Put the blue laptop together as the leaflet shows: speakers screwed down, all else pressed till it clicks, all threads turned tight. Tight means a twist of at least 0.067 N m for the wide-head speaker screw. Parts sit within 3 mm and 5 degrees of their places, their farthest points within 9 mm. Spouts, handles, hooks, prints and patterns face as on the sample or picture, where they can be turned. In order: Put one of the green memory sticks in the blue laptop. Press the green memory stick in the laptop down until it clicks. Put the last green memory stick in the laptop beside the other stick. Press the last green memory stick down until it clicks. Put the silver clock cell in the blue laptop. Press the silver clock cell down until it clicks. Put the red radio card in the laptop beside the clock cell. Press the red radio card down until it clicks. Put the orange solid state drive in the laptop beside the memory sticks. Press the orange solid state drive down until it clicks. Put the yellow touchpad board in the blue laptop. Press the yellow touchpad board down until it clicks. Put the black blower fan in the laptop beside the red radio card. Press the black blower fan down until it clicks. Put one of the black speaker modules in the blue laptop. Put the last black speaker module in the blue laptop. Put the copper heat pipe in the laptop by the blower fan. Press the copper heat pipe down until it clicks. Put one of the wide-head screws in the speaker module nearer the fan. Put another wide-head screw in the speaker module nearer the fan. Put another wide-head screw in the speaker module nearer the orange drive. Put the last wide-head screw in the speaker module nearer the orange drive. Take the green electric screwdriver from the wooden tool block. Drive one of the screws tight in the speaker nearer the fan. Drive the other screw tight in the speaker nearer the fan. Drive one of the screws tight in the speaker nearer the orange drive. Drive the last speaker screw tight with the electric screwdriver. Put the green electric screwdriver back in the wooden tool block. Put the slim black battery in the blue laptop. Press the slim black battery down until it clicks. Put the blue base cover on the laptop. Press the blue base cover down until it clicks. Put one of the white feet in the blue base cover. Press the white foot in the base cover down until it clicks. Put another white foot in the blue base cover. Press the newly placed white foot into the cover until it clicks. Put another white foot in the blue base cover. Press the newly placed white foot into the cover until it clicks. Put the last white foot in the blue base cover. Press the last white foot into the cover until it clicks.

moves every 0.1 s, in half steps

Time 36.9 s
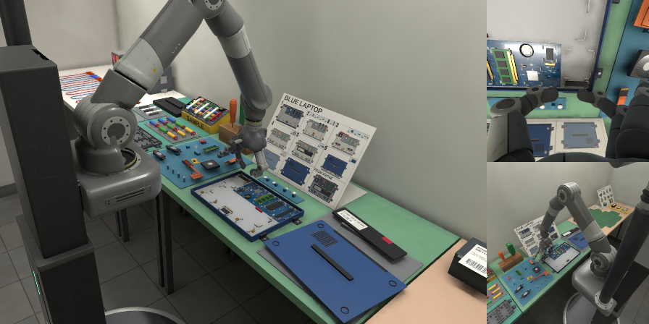C528 R512671554496600503435495576031t500472658i530625657m500526660r470625657e475523507

R442500607500498497500e454516566
R441500606498498499500
R442500604498498499500
R441500606500498497500
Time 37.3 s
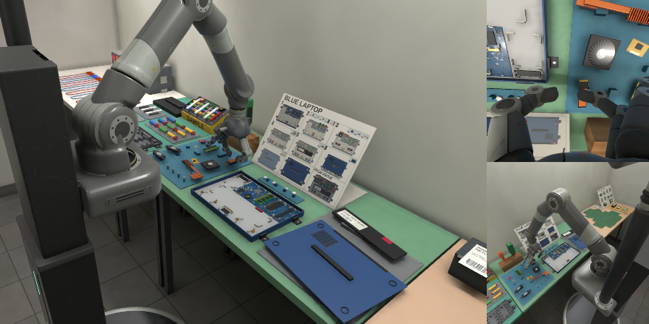C528 R499671578497600502434497575031t500472658i530625657m500526660r470625657e466527521

R441502606500498497500
R441504606
R443506603498498499500
R449506592
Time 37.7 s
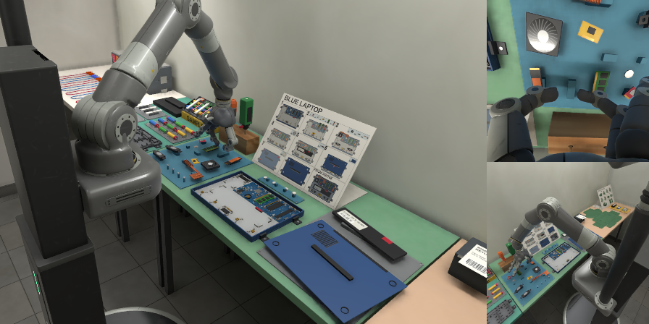C528 R487671598498600501434499575031t500472658i530625657m500526660r470625657e458536534

R457506578501498498500
R470506555
R481504534501500498500
R492500517
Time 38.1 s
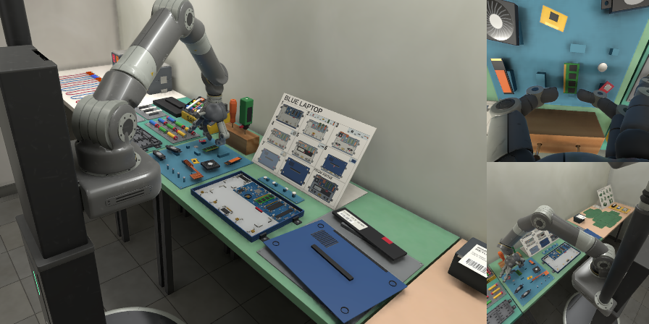C528 R479673613500600500433500574031t500472658i530625657m500526660r470625657e453542541

hold
R501500498
hold
R500504500
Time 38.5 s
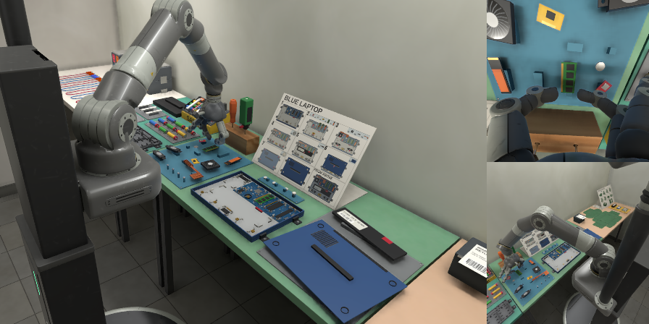C528 R478673615500600500433500574031t500472658i530625657m500526660r470625657e453543541

R500516500
R501532498
R501536498500498500500
R500528500
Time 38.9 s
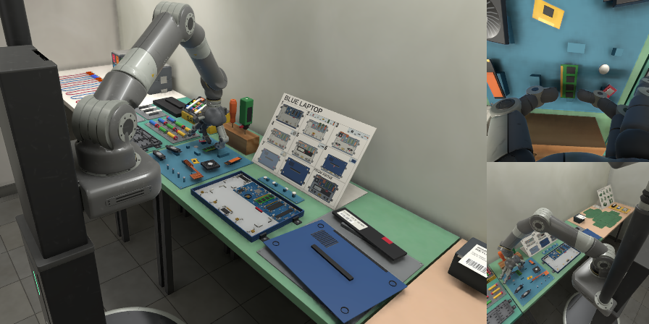C528 R478679615500600500433500574031t500472658i530625657m500526660r470625657e454546543

R500514500
R500504500
hold
hold
Rt500506500m500495500
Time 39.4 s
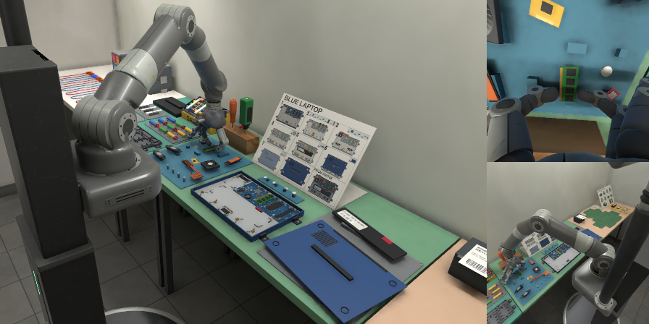C528 R478680615500600500432500574031t500472658i530625657m500526660r470625657e454547543

hold
Rm500495500
Rt500503500m500496500
Rt500498499m500499499
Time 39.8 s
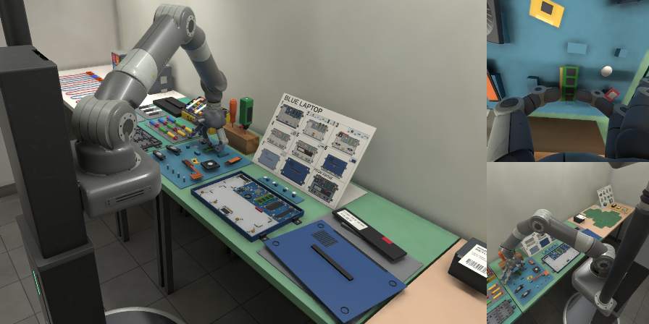C528 R478680615500600500432500574022t500476658i530625657m500522660r470625657e454547543

Rt500500498i500498501m500496498r500498501
Rt500502498i500495504m500495498r500495504
Ri500494505r500494505
Ri500492506r500492506
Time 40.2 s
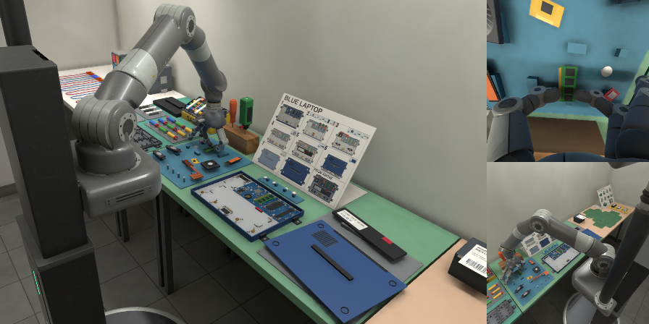C528 R478680615500600500432500574022t500476657i530620661m500520660r470620661e454547543

Rt500503499i500492506m500495498r500492506
Ri500492506r500492506
Ri500494504r500493504
hold
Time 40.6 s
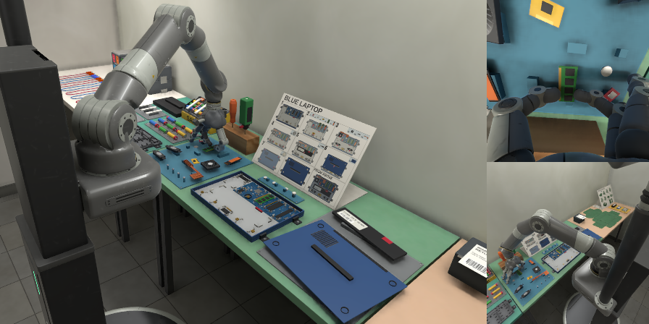C528 R478680615500600500432500574021t500476658i530610668m500520660r470609669e454547543

Ri500505496r500505496
Ri500505496r500505496
Ri500505496r500505496
Ri500505496r500505496
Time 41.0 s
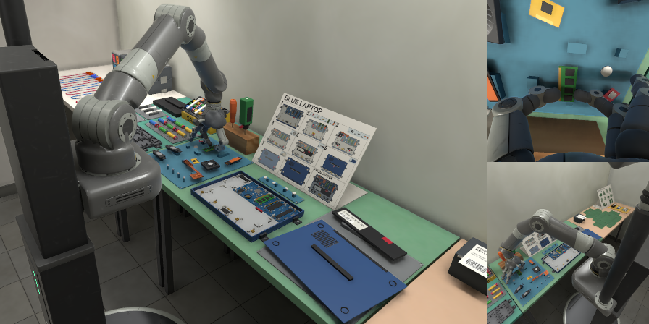C528 R478680615500600500432500574021t500476658i530614665m500520660r470613665e454547543

Ri500505496
Ri500505496
Rr500502499
hold
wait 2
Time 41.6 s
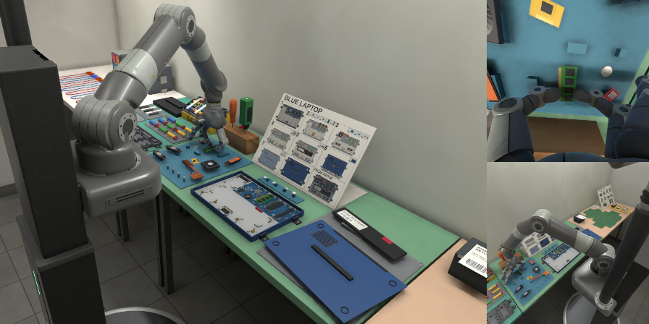C528 R478680615500600500432500574021t500476658i530620660m500520660r470618661e454547543

R502486494500504500500
R504472485500512500500
R509468459500530500500e486458479
R514476433500548500500
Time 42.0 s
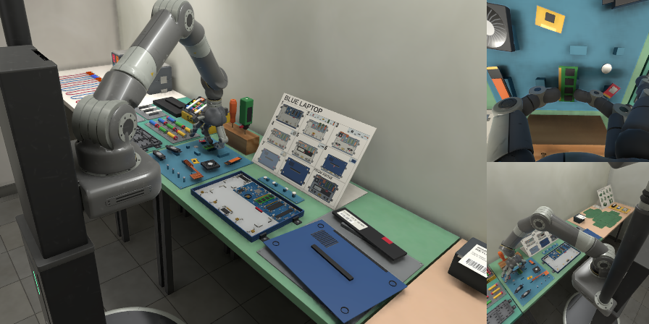C528 R479676610500600500441500581021t500476658i530620660m500520660r470618662e452542540

R520482419500558500500
R521484415497562500500
R524486414497564500500
R528488418498564499500
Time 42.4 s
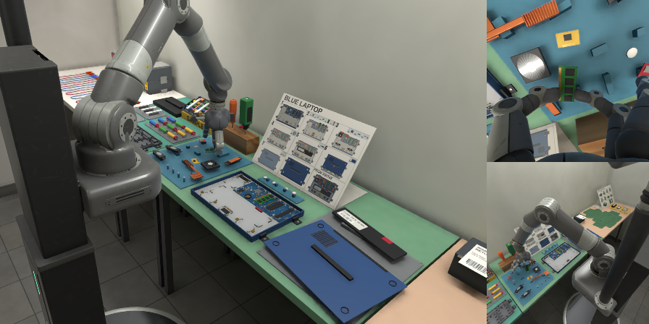C528 R484672592500600500485500599021t500476658i530620660m500520660r470618662e450531533

R531492421500564500500
R533496422499564502500
R536498424497564500500
R536498427498562499500
